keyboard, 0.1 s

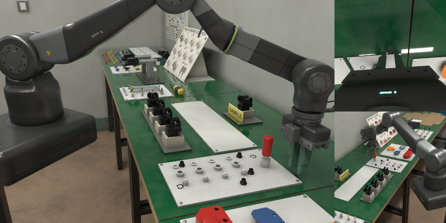R 324 382 622, 0 100 0, 27 0 -96, 22. Base. Camera 406, 0 35 94, 100 0 0

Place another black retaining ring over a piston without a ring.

> d1 f2
